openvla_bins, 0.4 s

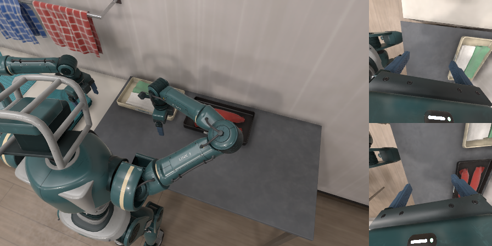R -82 -4 1020, 3 55 83, 21 -82 53, 100. L -434 -103 1094, 4 55 83, 46 -75 48, 100. Base. Camera 1122, -3 -56 -83

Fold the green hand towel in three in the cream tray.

127 128 128 128 128 128 231 128 128 127 128 128 128 233 128 128 128
